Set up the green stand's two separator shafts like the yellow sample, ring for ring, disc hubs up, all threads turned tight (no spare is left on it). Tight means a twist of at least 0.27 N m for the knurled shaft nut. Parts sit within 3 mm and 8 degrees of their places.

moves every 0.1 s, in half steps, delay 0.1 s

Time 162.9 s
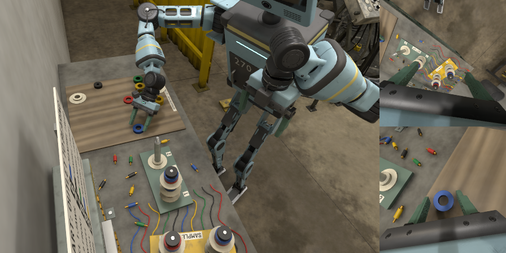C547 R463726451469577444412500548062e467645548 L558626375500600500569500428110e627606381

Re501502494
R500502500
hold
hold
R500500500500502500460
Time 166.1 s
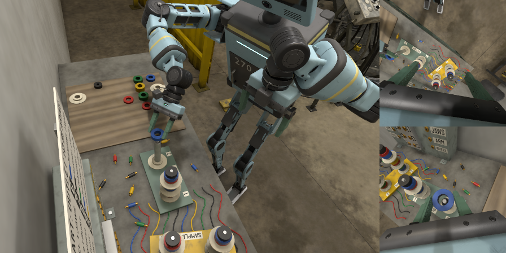C547 R487687409468576444413500549048e478625509 L558626375500600500569500428110e627606381

R498544500
R500554500e501526492
R502560500e501530492
R500570500e501542490
R500580500e503548488
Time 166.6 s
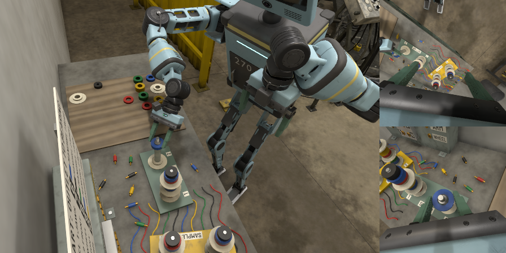C547 R487701409469577444412500548048e478632507 L558626375500600500569500428110e627606381

R500580500e505550489
R500578500e507550489
R502562500e507540491
R502540500e505526494
R500520500
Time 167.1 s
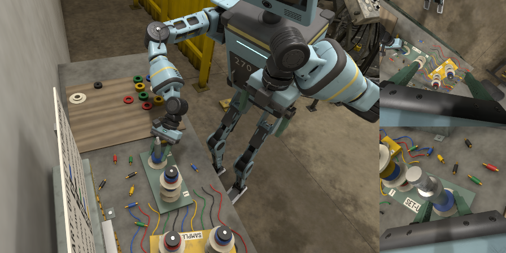C547 R487721409469577444412500548048e480645504 L558626375500600500569500428110e627606381

R500506500
R500506500500500500500
hold
hold
R500506500500500500514
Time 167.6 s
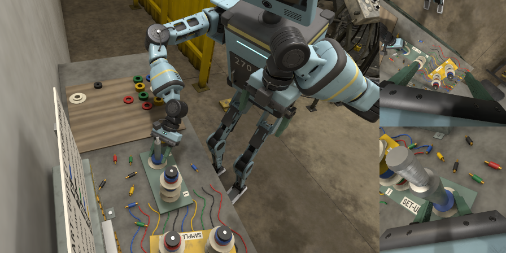C547 R487723408469576443412500548048e480647503 L558626375500600500569500428110e627606381

hold
R500504500
hold
R502496504
R504492517
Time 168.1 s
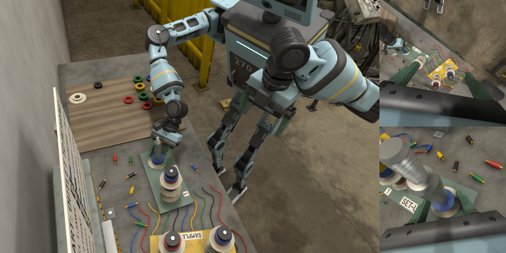C547 R487724409469576443412500548062e480647503 L558626375500600500569500428110e627606381

R508486533
R511482560500494500500
R511480582500484500500e464474570
R503484595502476500500e462470588
R497484596502470500500e464470601
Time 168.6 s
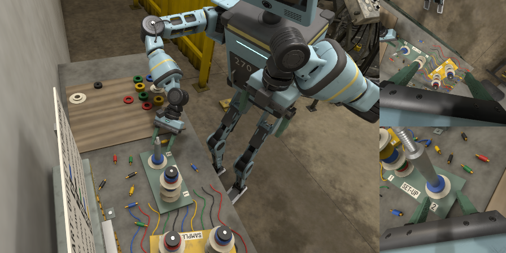C547 R490720424474576441409500541062e474643514 L558626375500600500569500428110e627606381

R490488591500466500500
R484492585500464498500e479488612
R481494578502462498500e488496609
R479498576502464500500e494492602
R480498570500466500500e502488585
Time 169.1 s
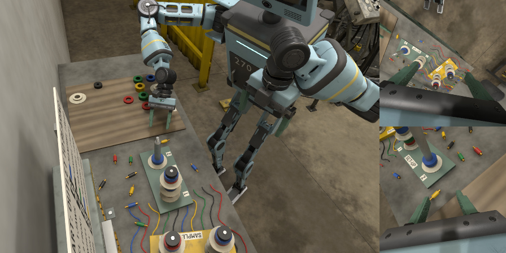C547 R487717448494577437400500509062e467639544 L558626375500600500569500428110e627606381

R481496564500466500500e506478569
R482498552500472502500e507470545
R487502541502476502500e505464523
R486498535502480500500e506464517
R486500537502482500500e505484523
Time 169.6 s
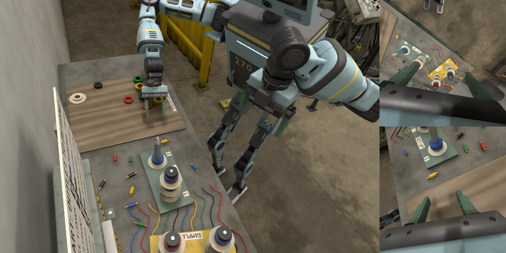C547 R482716463511577437402500482062e469632560 L558626375500600500569500428110e627606381

R486500539500480500500e507514545
R487502545500476500500e510540557
R483496546500474500500e513542560
R479504558502472500500
R474500568500466500500
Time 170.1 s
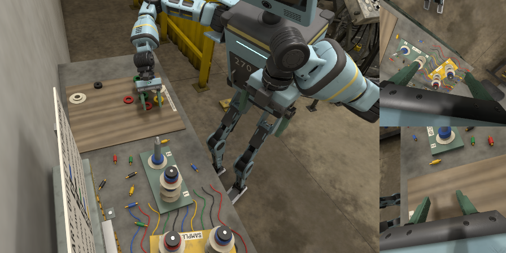C547 R478716475524577441407500462062e471636573 L558626375500600500569500428110e627606381

R469500577500464500500
R467500581500464500500
R464500585500466500500
R462502586500468500500
R468502569500476500500
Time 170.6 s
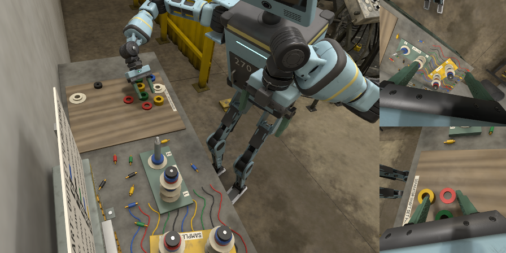C547 R469716497542577452424500435062e476642585 L558626375500600500569500428110e627606381

R479502546500486502500
R489502523
R497500506502498500500
R500500500
R500500500500500500500
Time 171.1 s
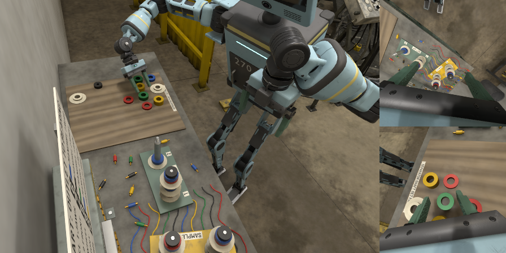C547 R465716506546577456431500428062e478643589 L558626375500600500569500428110e627606381

hold
R500502500
R500520498e493496487
R500538496
R498546496498500500500
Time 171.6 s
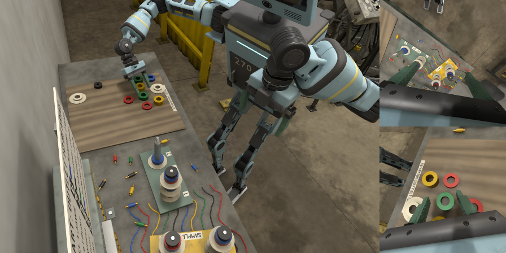C547 R465719506546577456430500428062e478642588 L558626375500600500569500428110e627606381

R500550500
R500536500
R500522500
R500510500
hold
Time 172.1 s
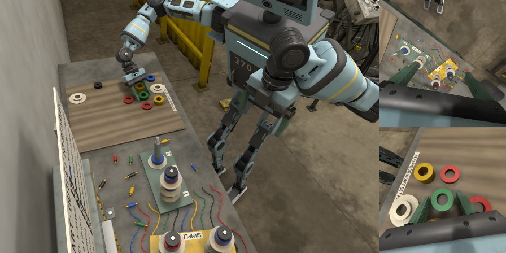C547 R465729505546576455431500428062e476645584 L558626375500600500569500428110e627606381

hold
R500500500500500500460
R500500500500500500460
R500500500500500500460
R500500500500500500490
R502500500500500500490
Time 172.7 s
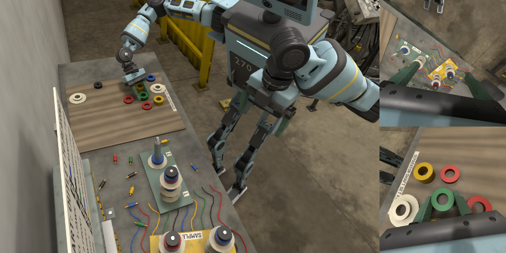C547 R465729505546576455431500428049e476645584 L558626375500600500569500428110e627606381

R502500500500500500490
R498492496
R497478488
R497458473500502500500
R499436454502510500500
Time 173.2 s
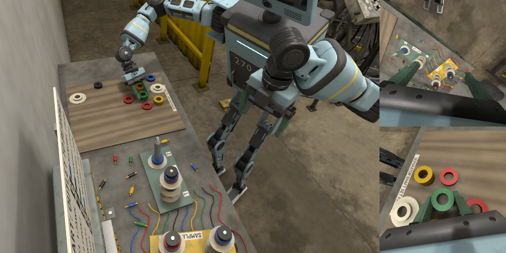C547 R465725503546576455430500428049e476645584 L558626375500600500569500428110e627606381

R501422438500518498500
R506422426500526500500
R511430421500530500500e492472483
R513436417498534500500e492470481
R515444419498538500500e492472479
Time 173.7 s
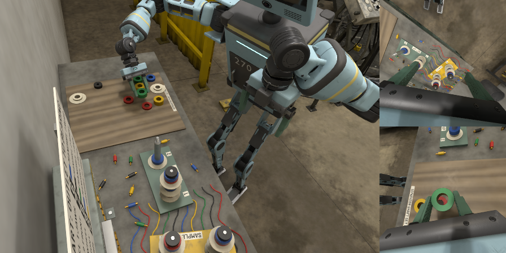C547 R466706484535577447416500445049e474639581 L558626375500600500569500428110e627606381

R517450421500538500500
R521458424500536498500
R521462424498536498500
R520466426500538500500e490464449
R520470428500538500500e491462439
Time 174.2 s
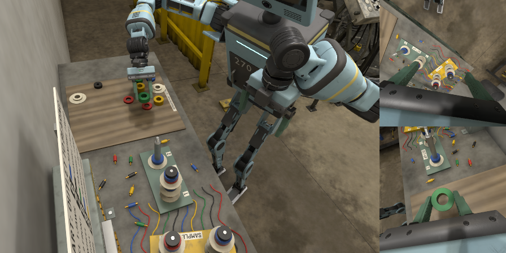C547 R471694463515577438403500477049e471630571 L558626375500600500569500428110e627606381

R522472426500536500500e492462431
R524478426500536498500e492480425 Le498504498
R523478424498536498500
R523480418498538500500
R526488414500538500500
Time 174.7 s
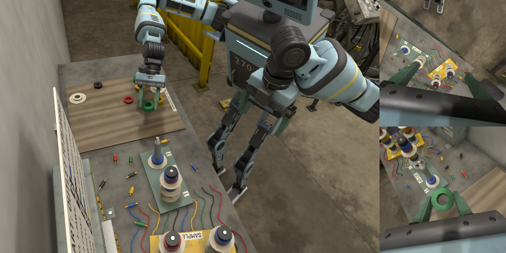C547 R477687442493577436401500511049e469622552 L558626375500600500569500428110e627606381

R529484407498538500500
R531490405500536498500e526490380
R531498405500532498500e536492379
R528502413498526500500e538500396
R522504434498516500500
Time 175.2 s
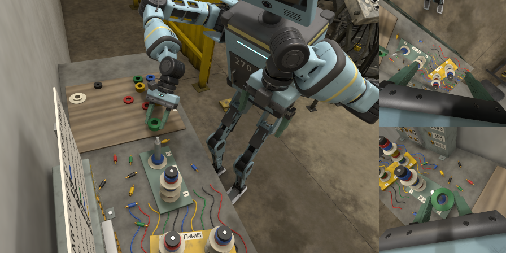C547 R485685416473577442409500542049e475619520 L558626375500600500569500428110e626606381

R512502461500510500500
R506502485
hold
hold
hold
R498514500
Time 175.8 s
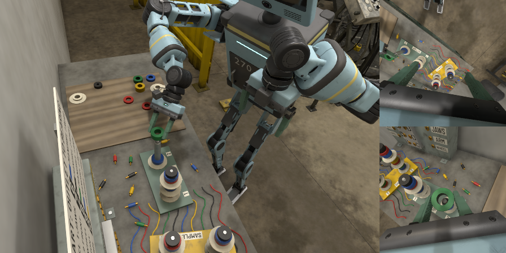C547 R487686409469577444412500548049e480621508 L558626375500600500569500428110e626607381

R498530502
R498540502
R500542500498500500500
R500546500
R500552500e501526490
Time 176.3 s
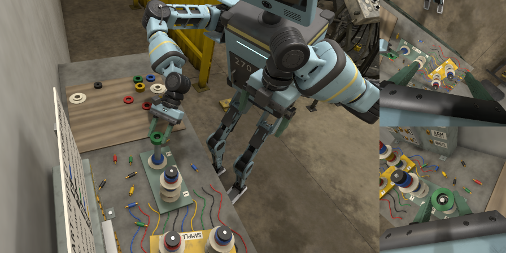C547 R487694409469577443412500548049e479626507 L558626375500600500569500428110e626607381

R500564500
R500572500
R498578500
R500572500e506544487
R500556500
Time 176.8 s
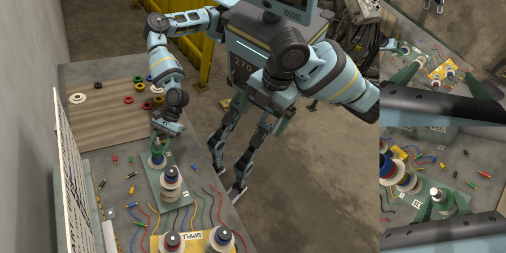C547 R487712409469577444412500548049e479637505 L558626375500600500569500428110e626606381

R500536500
R500518500
hold
R500504500
hold
R500504500502500500513
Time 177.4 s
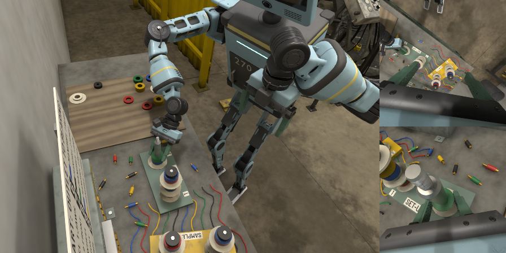C547 R487720409469576443412500548049e480642503 L558626375500600500569500428110e626606381

hold
hold
hold
R502498502
R505488513
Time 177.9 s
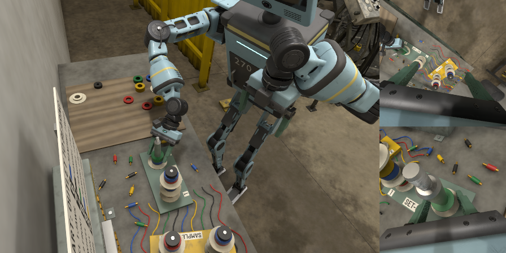C547 R487721409469577444412500548062e480642503 L558626375500600500569500428110e626607381

R509476529500498500500
R514466556500490500500
R515462578500480500500e466460571
R511466584500472500500e464458586
R507476581500466500500e470464589
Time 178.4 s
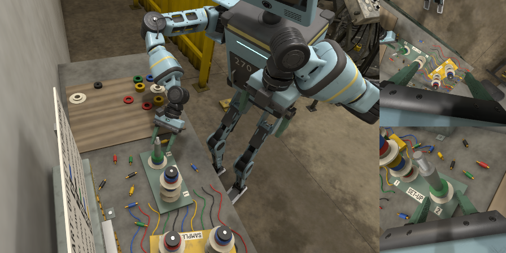C547 R490714420473577441409500541062e475636514 L558626375500600500569500428110e626606381

R503486577502462500500e476476590
R500488570502462500500e479492594
R497494566500464500500e483506595
R495496564500464500500e490504587
R495498562502462500500e497496576
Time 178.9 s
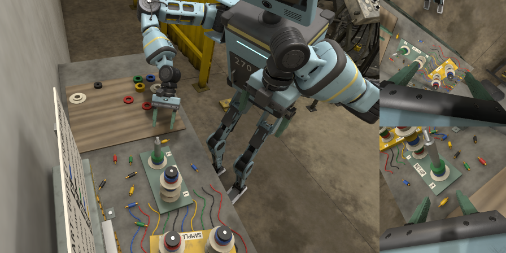C547 R491709441494576436400500508062e468632539 L558626375500600500569500428110e626607381

R497500558502462500500e501490566
R498502552500466500500 Le502494502
R497502546500470500500e506476535
R493498543500472502500e506490539
R495504544502470500500e503516543
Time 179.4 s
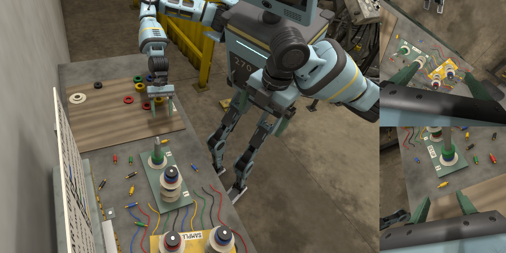C547 R490709456515576437403500476062e469628556 L558626375500600500569500428110e627605382

R497504544502468500500e504534553
R497500548500466500500e508540555
R496506554500464500494
R498508556502464500500
R496504554500462500500
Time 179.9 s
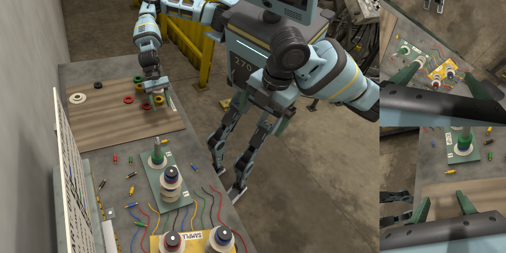C547 R489710469533577445414500448056e470636569 L558626375500600500569500428110e627606381

R496506554500462500500
R494506556500464500500
R492506555500464500500
R493508558500462500500
R493508558500462502500
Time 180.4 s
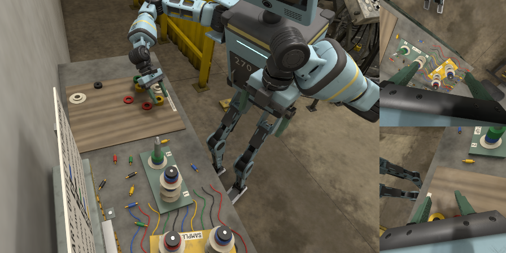C547 R488711485550577460437500422056e473640577 L558626375500600500569500428110e627605381

R491510559500464502500
R491510561502464500500
R491510565502464500500
R490512569500464500500
R488512573500464500500e505494513
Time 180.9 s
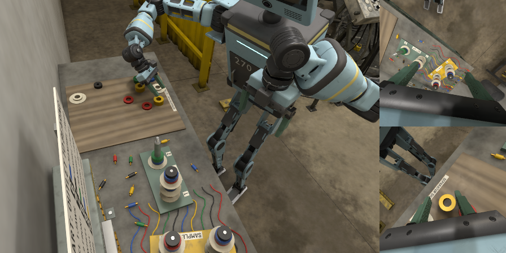C547 R486713502560577479468500405056e474642580 L558626375500600500569500428110e627605381

R485512579502464500500e506496515
R485510581502466500500e510502521
R488510567500474500500
R493508547500484500500
R495504526502492500500
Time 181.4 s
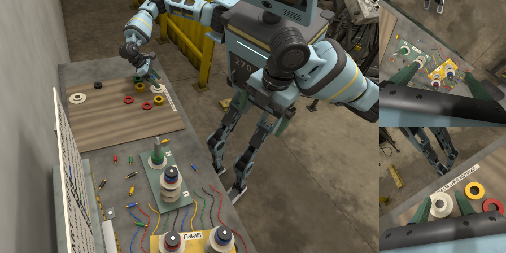C547 R482716522564577498498499400056e477642586 L558626375500600500569500428110e627606381

hold
hold
hold
R502516498
R502534496
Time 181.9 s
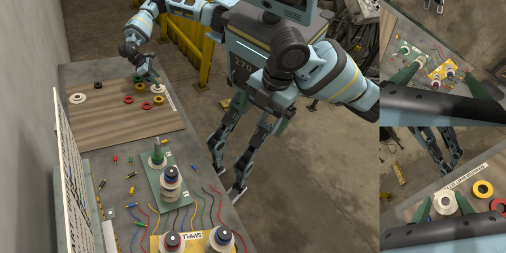C547 R482717525564577501502500400056e477642587 L558626375500600500569500428110e627606381

R502542496
R500540498
R500530500
R500518500
hold
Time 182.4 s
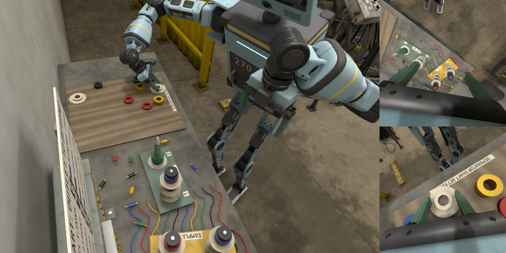C547 R482726525564577501502500400056e475644583 L558626375500600500569500428110e627606381

R500502500
hold
hold
R500500500500500500460
R500500500500500500460
R500500500500500500460
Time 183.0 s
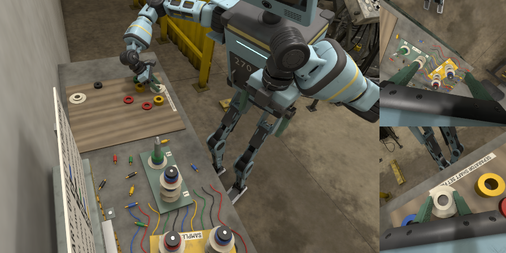C547 R482727525564577501502500400043e475645583 L558626375500600500569500428110e627606381

R500500500500500500490
R500500500500500500490
R500500500500500500490
R501494494
R504480482
R506460462498504500500
R509440443498514500500
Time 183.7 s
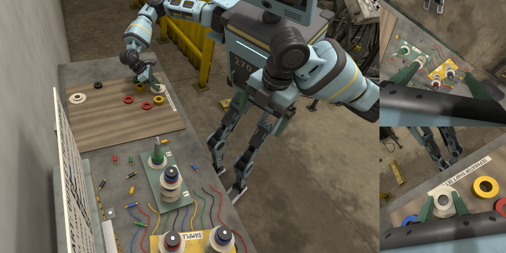C547 R483724522564577501501500400043e475644582 L558626375500600500569500428110e627606381

R508430430500524500500e497478494
R508434428500532500500e497478494
R506442430500536498500e498482496
R505450434500536498500
R505454436498536500500
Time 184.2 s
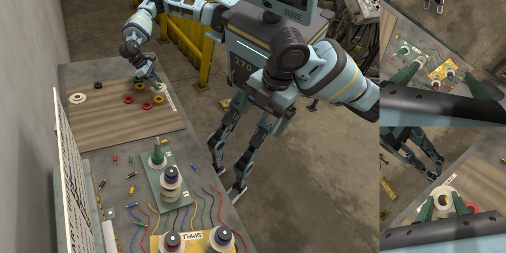C547 R484707503562577484475500403043e474640581 L558626375500600500569500428110e627606381

R505460440498536500500
R505464442498538500500
R505468442500538500500
R503468442500536500500
R502472444500536500500
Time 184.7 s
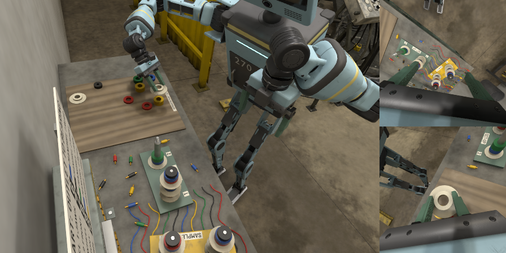C547 R485697487552577463443500418043e474637580 L558626375500600500569500428110e627605381

R502474444498536500500e496480485
R502476444498536500500e496478485
R502478444500536500500
R502478444500536500500
R502480444500538500500
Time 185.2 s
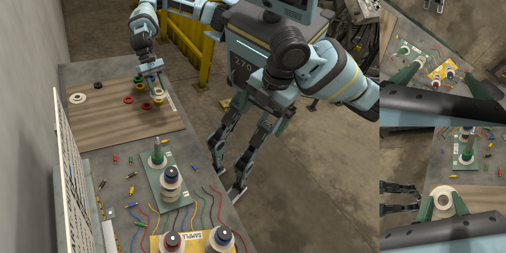C547 R486690471537577448419500442043e472632575 L558626375500600500569500428110e627605382

R502482444498538500500
R502484444498536500500
R505486442500536498500
R503486440500538498500e497454439
R503488440500538500500
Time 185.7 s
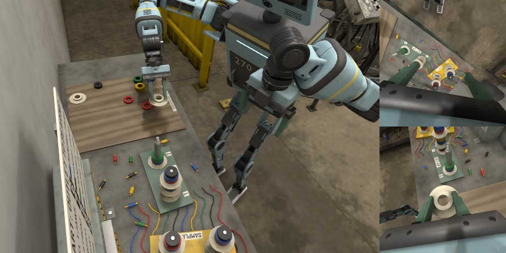C547 R487686455517577438404500474043e470625564 L558626375500600500569500428110e627605381

R503488438500538500500
R503492438500538500500
R501492434498538500500
R502494432498538498500
R502496428500538498500
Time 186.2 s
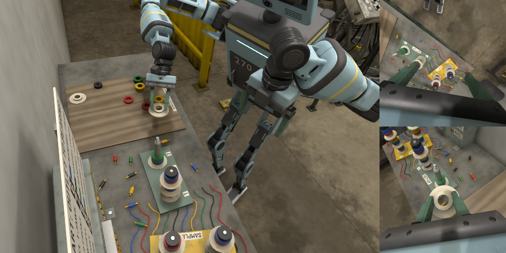C547 R487684437494577436400499509043e471616544 L558626375500600500569500428110e627605382

R503498424500538500500e519494404
R503500418500536500500e528494398
R502504412500536500500e534504395
R501504422498530500500e534508409
R501504442498520500500
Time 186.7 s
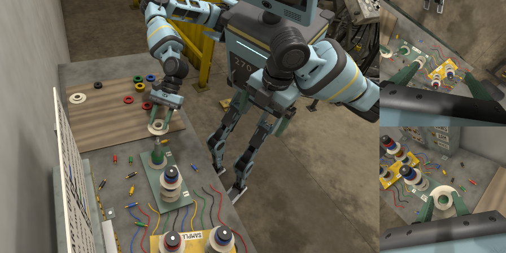C547 R487684415473577442409499542043e477616517 L558626375500600500569500428110e627606381

R500506468500510500500
R499500488
hold
hold
hold
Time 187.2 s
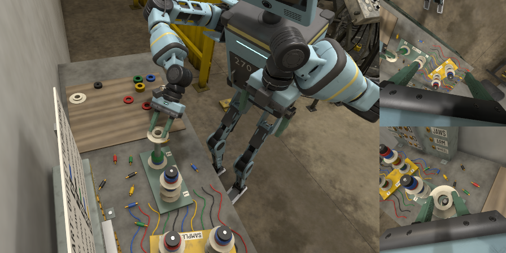C547 R487684409469577444412499548043e481617508 L558626375500600500569500428110e627606381

R498518500
R496534500500502498500
R498544500
R500544500498500500500
R500552500
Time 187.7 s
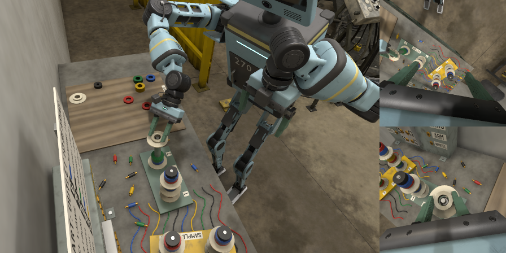C547 R487692409469577444412500548043e480621507 L558626375500600500569500428110e627606381

R500560500e502530486
R500572500
R500576500
R500564500
R500542500
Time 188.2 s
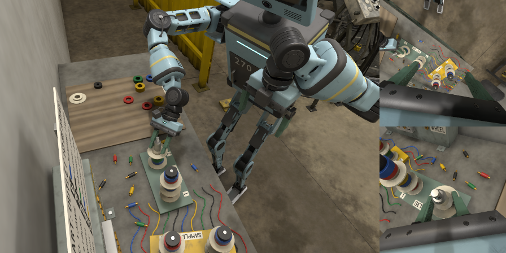C547 R487710409469577444412500548042e480632504 L558626375500600500569500428110e627606381

R500522500
hold
hold
hold
R500502500500500500520
hold
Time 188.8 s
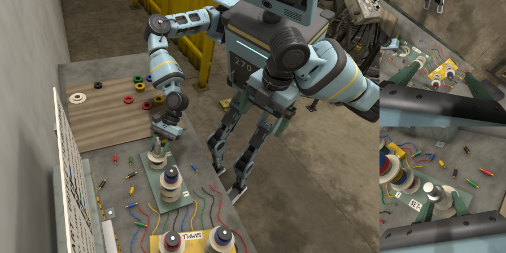C547 R487714409469576443412500548042e480636503 L558626375500600500569500428110e627606381

hold
hold
R497500512
R493494529e488486521
R488490555e477480544
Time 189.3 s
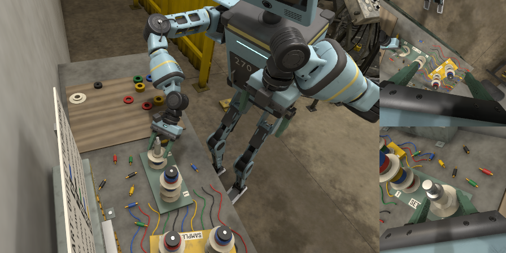C547 R487714410469576443412500548062e480636504 L558626374500600500569500428110e627606381

R483486581e466480571
R477488600e462482588
R478496608502500500500e465490595
R476498608
R476504608e473518618
